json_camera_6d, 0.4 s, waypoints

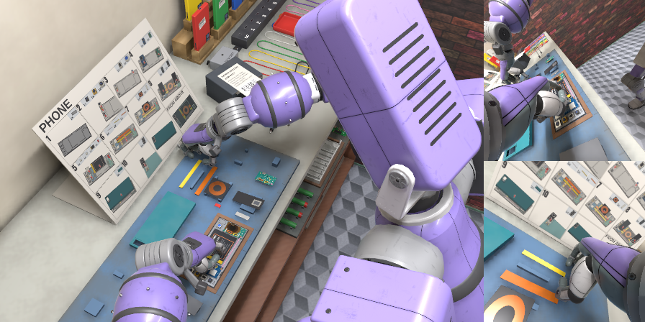R -108 1 1341, 4 65 75, -86 -36 36, 14, tips 17 27 107, 17 70 107, 7 43 69, -10 42 61. L -85 237 1128, -2 65 76, -46 67 -58, 0, tips 33 -78 94, 29 -110 121, 5 -40 64, -10 -38 59. Base. Camera 1057, 0 -63 -78
{"right": {"position": [-0.108, 0.001, 1.341], "rotation": [-0.506, 0.664, -0.550, -0.862, -0.361, 0.357], "gripper": 0.014, "thumb": [0.017, 0.027, 0.107], "index": [0.017, 0.070, 0.107], "middle": [0.007, 0.043, 0.069], "ring": [-0.010, 0.042, 0.061]}, "left": {"position": [-0.085, 0.237, 1.128], "rotation": [0.887, 0.360, -0.290, -0.462, 0.667, -0.584], "gripper": 0.000, "thumb": [0.033, -0.078, 0.094], "index": [0.029, -0.110, 0.121], "middle": [0.005, -0.040, 0.064], "ring": [-0.010, -0.038, 0.059]}, "base": [0.000, 0.000, 0.000]}

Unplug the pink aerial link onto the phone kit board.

{"right": {"position": [-0.090, 0.014, 1.297], "rotation": [-0.506, 0.664, -0.550, -0.861, -0.361, 0.357], "gripper": 0.013, "thumb": [0.017, 0.027, 0.107], "index": [0.017, 0.068, 0.107], "middle": [0.007, 0.044, 0.074], "ring": [-0.010, 0.041, 0.066]}, "left": {"position": [-0.085, 0.241, 1.133], "rotation": [0.886, 0.352, -0.302, -0.464, 0.671, -0.578], "gripper": 0.000, "thumb": [0.033, -0.078, 0.094], "index": [0.029, -0.110, 0.122], "middle": [0.005, -0.040, 0.063], "ring": [-0.010, -0.038, 0.059]}, "base": [-0.001, 0.000, 0.000]}
